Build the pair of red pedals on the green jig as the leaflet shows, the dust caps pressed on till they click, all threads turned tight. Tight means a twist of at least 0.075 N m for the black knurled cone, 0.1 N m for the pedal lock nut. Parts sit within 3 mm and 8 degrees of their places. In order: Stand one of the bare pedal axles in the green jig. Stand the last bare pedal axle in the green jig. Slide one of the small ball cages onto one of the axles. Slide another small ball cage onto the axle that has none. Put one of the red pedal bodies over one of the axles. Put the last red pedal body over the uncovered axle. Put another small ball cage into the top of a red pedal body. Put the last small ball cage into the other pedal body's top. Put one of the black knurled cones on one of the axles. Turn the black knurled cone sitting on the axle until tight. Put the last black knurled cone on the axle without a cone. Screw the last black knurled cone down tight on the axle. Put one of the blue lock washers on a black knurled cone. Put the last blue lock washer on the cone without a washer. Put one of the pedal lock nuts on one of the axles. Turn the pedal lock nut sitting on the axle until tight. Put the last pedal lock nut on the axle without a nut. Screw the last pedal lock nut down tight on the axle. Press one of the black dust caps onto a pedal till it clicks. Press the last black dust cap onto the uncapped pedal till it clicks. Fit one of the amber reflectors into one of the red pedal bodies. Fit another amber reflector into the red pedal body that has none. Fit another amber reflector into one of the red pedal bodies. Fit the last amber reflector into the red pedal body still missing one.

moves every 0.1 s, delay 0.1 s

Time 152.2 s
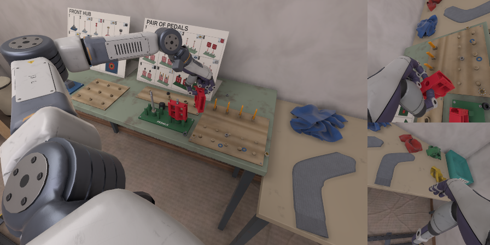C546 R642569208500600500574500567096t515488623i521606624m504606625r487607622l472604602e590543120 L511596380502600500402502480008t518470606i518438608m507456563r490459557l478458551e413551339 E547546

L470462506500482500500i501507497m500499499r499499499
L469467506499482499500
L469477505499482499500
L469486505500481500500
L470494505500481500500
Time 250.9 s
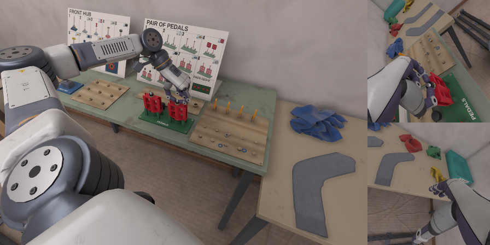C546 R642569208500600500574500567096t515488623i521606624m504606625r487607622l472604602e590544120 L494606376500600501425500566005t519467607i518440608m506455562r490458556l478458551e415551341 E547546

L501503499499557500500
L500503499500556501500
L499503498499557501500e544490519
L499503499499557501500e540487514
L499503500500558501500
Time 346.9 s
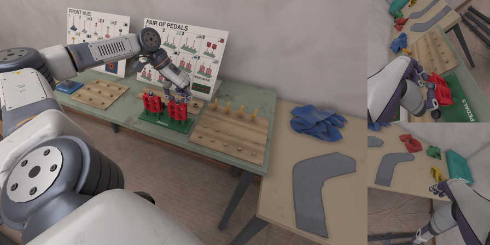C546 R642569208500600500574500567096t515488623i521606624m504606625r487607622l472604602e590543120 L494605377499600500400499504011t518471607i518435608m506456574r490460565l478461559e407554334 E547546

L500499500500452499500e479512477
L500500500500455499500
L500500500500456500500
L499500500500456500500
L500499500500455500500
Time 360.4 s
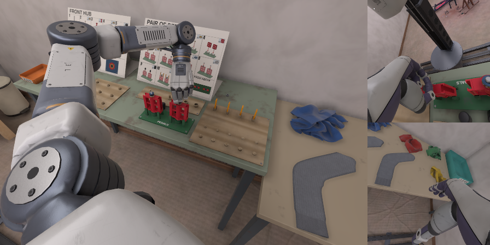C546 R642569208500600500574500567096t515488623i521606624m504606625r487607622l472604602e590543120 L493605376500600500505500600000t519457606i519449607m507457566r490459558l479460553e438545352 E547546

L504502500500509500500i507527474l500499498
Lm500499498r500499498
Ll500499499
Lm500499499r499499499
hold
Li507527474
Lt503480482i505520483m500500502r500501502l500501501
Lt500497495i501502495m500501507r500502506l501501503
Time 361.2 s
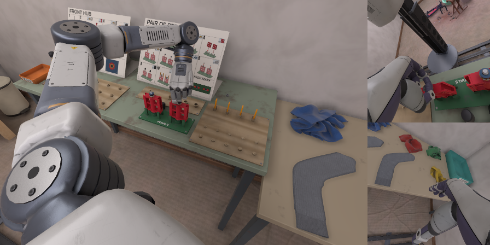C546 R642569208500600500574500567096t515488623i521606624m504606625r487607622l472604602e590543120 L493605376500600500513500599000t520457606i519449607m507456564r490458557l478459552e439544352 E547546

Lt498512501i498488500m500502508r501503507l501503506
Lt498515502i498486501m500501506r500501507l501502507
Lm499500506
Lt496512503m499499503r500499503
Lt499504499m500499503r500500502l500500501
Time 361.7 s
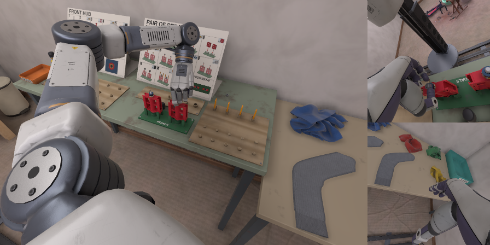C546 R642569208500600500574500567096t515488623i521606624m504606625r487607622l472604602e589543119 L494605376500600500513500599012t517473608i518435608m506457574r490460565l479461559e439544352 E547546

Lt500500499
hold
hold
hold
L500500500500480500500
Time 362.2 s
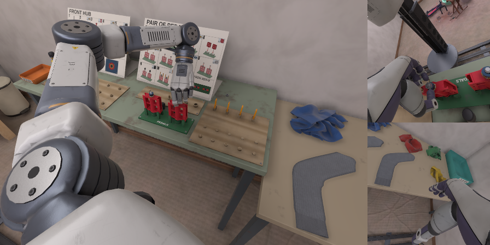C546 R642569208500600500574500567096t515488623i521606624m504606625r487607622l472604602e589543119 L494605376500600500511500599011t518471607i518435608m507456575r490460566l478461559e439544352 E547546

L500500501500460500500
L499500501500451500500
L499499501500450500500
L500499501500449499500
L500499501501450499500
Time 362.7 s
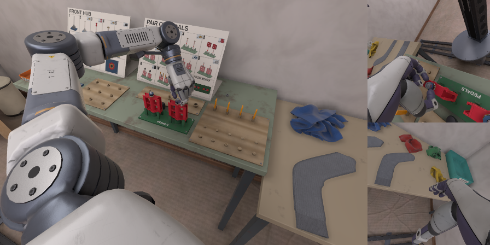C546 R642569208500600500574500567096t515488623i521606624m504606625r487607622l472604602e589543119 L494605376499600500436500577011t518471607i518435608m507456575r490460566l478461559e422549345 E547546

L500499501501450499500
L499499500500453499500
L500499500500470499500
L500500500500489499500
hold
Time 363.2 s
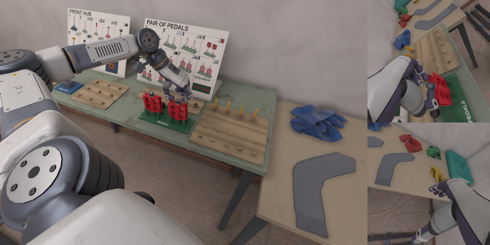C546 R642569208500600500574500567096t515488623i521606624m504606625r487607622l472604602e590543120 L494605377500600500403500524011t518471607i518435608m507456575r490460566l478461559e408554335 E547546

L500500500500500500500t500495500i501505500
L500500500
Li501505500
Li500505500
Lt500499500i500505500
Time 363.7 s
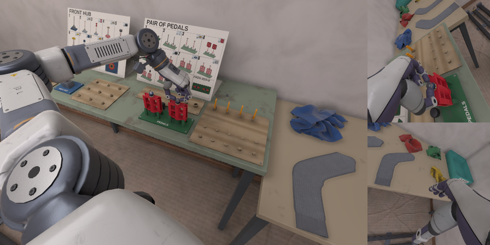C546 R642569208500600500574500567096t515488623i521606624m504606625r487607622l472604602e589543120 L494605377500600500403500524003t518467607i518441608m507456575r490460566l478461559e408554335 E547546

Li500505500
Lt501490494i502510494m500500498r500500499l501500499
Lt503478485i505519484m500500497r500500497l501500498
Lt504470477i507526475m500500497l501500497
L500501500500504500500t504471478i507526476m500500497r500500497
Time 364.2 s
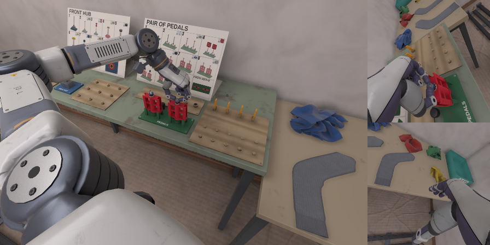C546 R642569208500600500574500567096t515488623i521606624m504606625r487607622l472604602e589543120 L494605377500600500403500524002t518466606i518442608m507456572r490460563l479461557e408554335 E547546

L500502500500507500500t505469476i508529474m500500497r500500497l501500497
L500503500500509500500m500500497r500500497
L500503500500509500500m500500497r500500497l500499498
L500503500500509501500t504471477i508530473m500500497r500500497l500500498
L500503500500509501500
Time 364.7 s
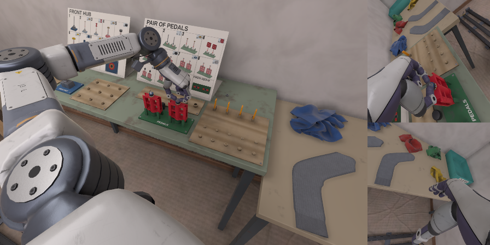C546 R642569208500600500574500567096t515488623i521606624m504606625r487607622l472604602e589543120 L494605377500600501407500538001t519464606i518441609m507456567r490460560l479461554e411553338 E547546

L500503500499510500500m500500497r500499497l500499498
L500503500499510500500
L500503500500509500500m500500497
L500503500500509501500
L500503499500509501500t502472477m500499498r500499499l500499499
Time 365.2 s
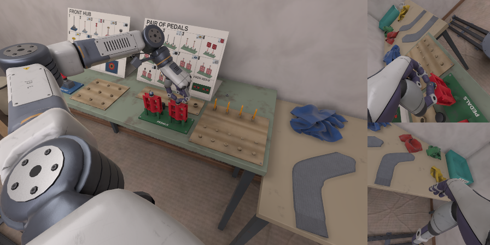C546 R642569208500600500574500567096t515488623i521606624m504606625r487607622l472604602e589543120 L494605377500600500415500553000t520464606i518441609m507456563r490459557l479460552e414552340 E547546

L500503499500509500500
Re499500500 L500503499500510500500e508494505
L500503499499510501500i508531472r499498499
L500503499500510501500
L500503499500510500500
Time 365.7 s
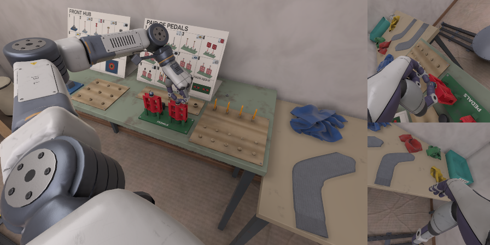C546 R642569208500600500574500567096t515488623i521606624m504606625r487607622l472604602e589543120 L494605377500600501426500567001t522464606i518440609m507455562r490457556l478459551e418550343 E547546

L499503499500510500500
L499503499499511501500
L500503499500511501500
L500503499500510500500
L499503498500510500500
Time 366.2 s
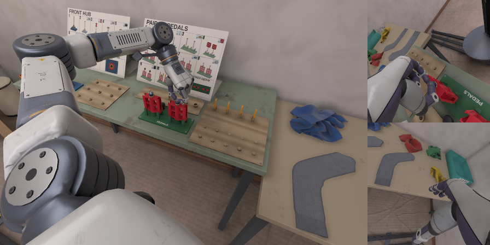C546 R642569208500600500574500567096t515488623i521606624m504606625r487607622l472604602e589543120 L494605377501600500436500577001t524464606i518440609m507455562r490457556l478459551e421549345 E547546

L499503498500510501500
L499503498500507501500t496473477i508532470
hold
L498503498
hold
Lt498478485i506527479
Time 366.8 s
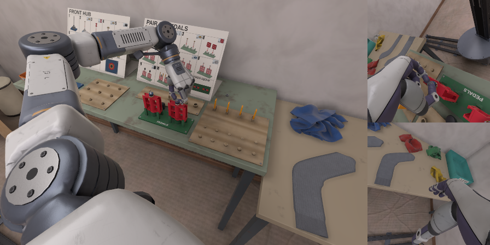C546 R642569208500600500574500567096t515488623i521606624m504606625r487607622l472604602e589543119 L494605377501600500443500582001t525463606i518440609m507455562r490457556l478459551e423548346 E547546

Lt498492496i502511495
Lt500501500i500499500
Lt500503500i500496500
Lt500505500i499494500
Lt497508501i499493499m500501505r500502504l500500503
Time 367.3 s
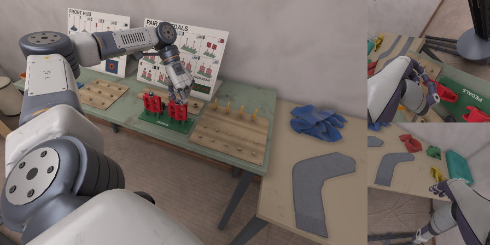C546 R642569208500600500574500567096t515488623i521606624m504606625r487607622l472604602e589543120 L494605376500600500443500582005t525466606i518437609m507455562r490457556l478459551e424548346 E547546

Lt494508502i499497499m500502507r500501504l500501503
Lt493506500i500500499m500501508r500502507l501502506
Lt494502500m499500506r500500504l500501504
Lt498499499m499500505r500500504l500500503
Lt500498500r500500502l500500502
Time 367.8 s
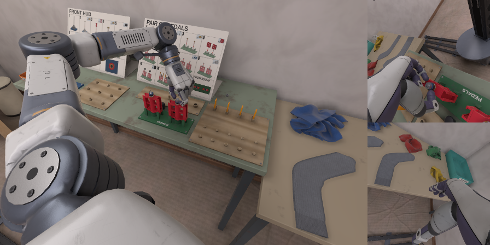C546 R642569208500600500574500567096t515488623i521606624m504606625r487607622l472604602e589543119 L494605376500600500444500583013t517473606i517434608m506457572r490459563l478460557e423548346 E547546

Lm500500502r500500502
hold
L500500500500497500500t500499500r500500501l501500501
L500500501500480500500r500501501
L500499501500462500500
L498498500500453500500r500501501l500501501
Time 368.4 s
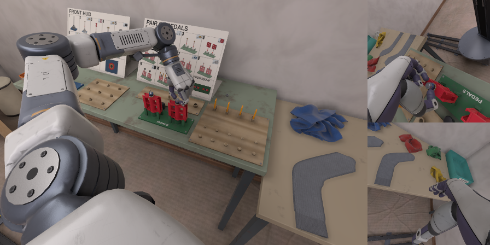C546 R642569208500600500574500567096t515488623i521606624m504606625r487607622l472604602e589543119 L494605377499600500429499570011t518471606i517434608m506457574r490459565l479460559e417550342 E547546

L498498500500455499500
L500499500500470499500
L501499500500489499500
hold
Lt500495500i501505500
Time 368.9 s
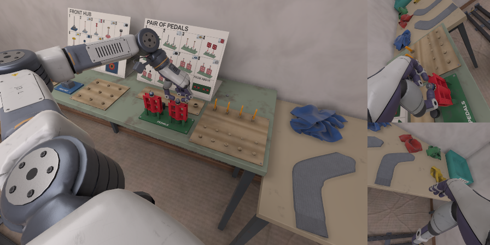C546 R642569208500600500574500567096t515488623i521606624m504606625r487607622l472604602e589543120 L494605377500600500403500525010t518471606i517434608m506457574r490460566l478461560e408554335 E547546

hold
Lt500496500i501505500
Li500505500
Lt500499500i500505500
Lt500498500i500505500
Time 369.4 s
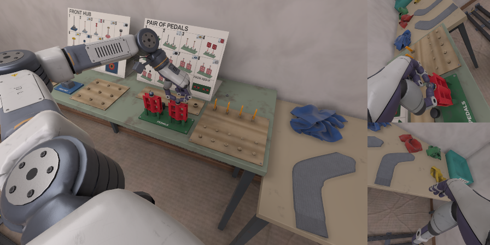C546 R642569208500600500574500567096t515488623i521606624m504606625r487607622l472604602e589543119 L494605377500600500403500525003t517466607i518441608m506457574r490460566l478461560e408554335 E547546

Lt501496497i501505497r500500499l501500499
L500501500t502483489i503516488m500500497r500500497l501499498
Lt504473480i506524478l501500497
Lt504471478i506526476m500500497r500500497l501500497
Lt503470477i506529475m500500497r500500497l501500497
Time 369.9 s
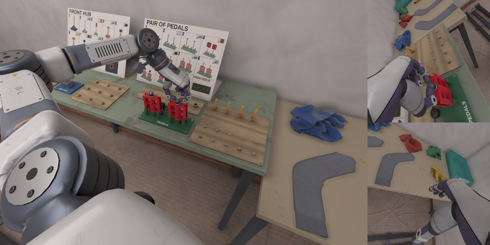C546 R642569208500600500574500567096t515488623i521606624m504606625r487607622l472604602e589543119 L494605377500600500403500525001t519465606i519442608m506457571r490460564l479461557e408554335 E547546

L500501500500504500500m500500497r500500497
L500501500500508500500t504471477m500500497r500500497l500500498
L500501500500510501500i507530474m500500497r500499497l500500498
L500501500500510501500
L500502500500510500500m500500497r500499498l500499498
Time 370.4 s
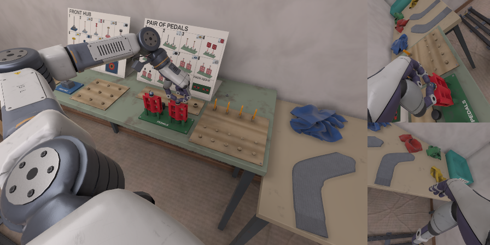C546 R642569208500600500574500567096t515488623i521606624m504606625r487607622l472604602e589543120 L494605377500600500407500537000t519464606i518441609m506457567r490460559l479461554e410553338 E547546

L500502500500510500500
L500502500500510500500i508530473m500499497r500499498
L501502500500510500500
L500502500500510500500i508530473l500499499
L500501500500510500500m500499499r499499499
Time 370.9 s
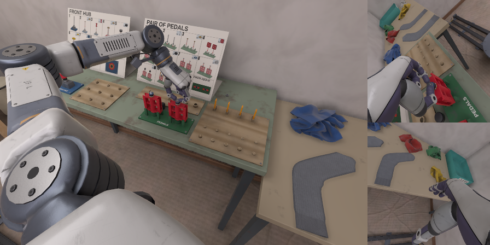C546 R642569208500600500574500567096t515488623i521606624m504606625r487607622l472604602e589543120 L494605377500600501414500551001t520464606i518441608m506456563r490459557l479460552e414552340 E547546

L500501500500511500500
L500502499500511500500
L500502499500511500500
L500502499499511501500
L500502499499511501500e511494506
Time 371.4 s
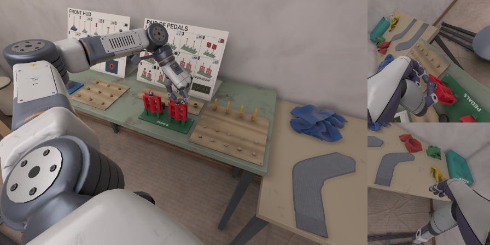C546 R642569208500600500574500567096t515488623i521606624m504606625r487607622l472604602e589543120 L494604377501600501425500566001t522464606i518440609m506455562r490458556l478459551e418550343 E547546

Re501501501 L500502499500511500500
L500502499500511500500t499472478i508531472r500499499l500499499
L500502499500511500500
L500502499500511500500
L500502499500511501500e510495505
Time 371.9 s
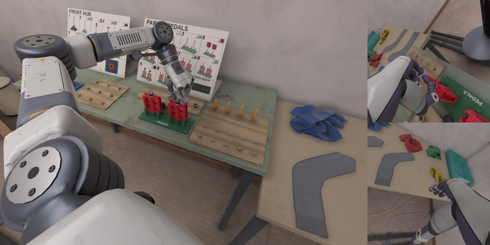C546 R642569208500600500574500567096t515488623i521606624m504606625r487607622l472604602e589543120 L494604377500600500438500578001t523463606i518440609m506455562r490457556l478458551e422549345 E547546

L500502499
L500502499500503500500
Lt497473478i508532471
hold
Lt497478485i506527480
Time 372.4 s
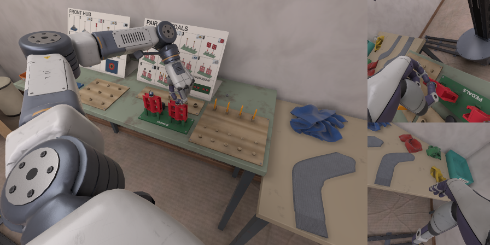C546 R642569208500600500574500567096t515488623i521606624m504606625r487607622l472604602e589543120 L494604377500600500444500583001t523463606i518439609m506455562r490457555l478458550e424548346 E547546

Lt498492496i502511495
Lt500501500i500499500
Lt500503500i499496500
Lt500505500i499494500
Lt498508500i499493499m500501505r500501504l501502503
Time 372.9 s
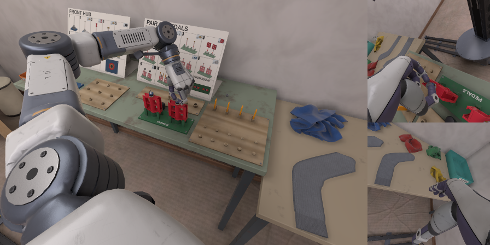C546 R642569208500600500574500567096t515488623i521606624m504606625r487607622l472604602e589543119 L494605376500600500444500583007t523467606i517436609m506455563r490457555l478458550e424548346 E547546

Lt496506500i500497499m500502507l501503504
Lt496503500i500500499m500501508r500502507l500501504
Lt497500500m500500506r500501503l500501503
Lm500500505r500500502
Lt499500500r500500502l501500502
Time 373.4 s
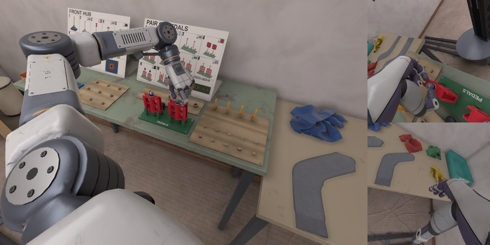C546 R642569208500600500574500567096t515488623i521606624m504606625r487607622l472604602e589543120 L494605376500600500444500583011t519471606i517434608m506456572r490459562l478461556e424548346 E547546

Lt499500500r500499503l501500502
Lr500500502
L500500500500497500500r500500502l500500502
L500500500500482500500l500500502
L499500501500464500500
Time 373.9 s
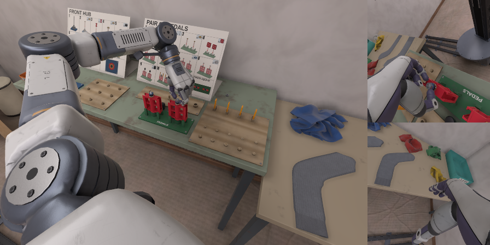C546 R642570208500600500574500567096t515488623i521606624m504606625r487607622l472604602e589543119 L494605376500600500436500577011t518471606i517434608m506457574r490459565l478461559e421549345 E547546

L498500501500456500500r500501501
L499499500500457499500
L500499500500473499500
hold
L501501501500498500500
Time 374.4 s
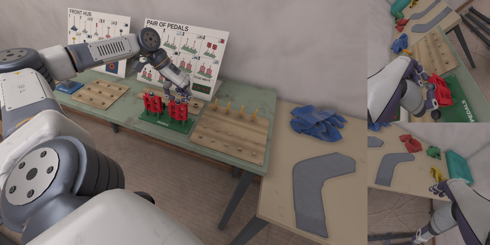C546 R642569208500600500574500567096t515488623i521606624m504606625r487607622l472604602e589543120 L494605377500600500405500530011t518471606i517434608m506457574r490460566l478461559e409553336 E547546

Lt500495500i501505500
hold
Li501505500
Li500505500
L500500500t500499500i500505500
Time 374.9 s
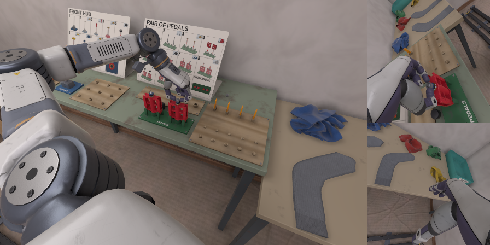C546 R642569208500600500574500567096t515488623i521606624m504606625r487607622l472604602e589543120 L494605377500600500405500530003t518467606i518440608m506457574r490460566l478461559e409553336 E547546

Li500505500
Lt500496497i501505497
Lt502483490i504516489m500500498r500500497l501500498
L500500500t504473480i506524479m500500497
Lt505471478i507526476m500500497r500500497l501500497
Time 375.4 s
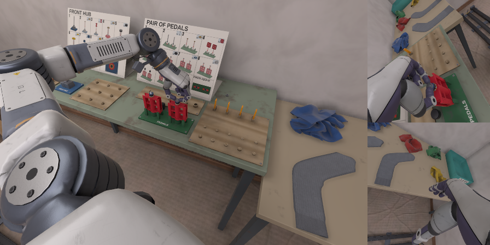C546 R642569208500600500574500567096t515488623i521606624m504606625r487607622l472604602e589543120 L494605377500600500405500530002t518466606i518442608m506457572r490460564l479461558e409553336 E547546

L500500500500501500500t505470477i508528475m500500497r500500497
L500501500500504500500t504470477m500500497l501500498
L500502500500507500500i507529474m500500497r500500497l500500498
L500502500500509500500i508530474m500500497r500500497l500500498
L500502500500510501500
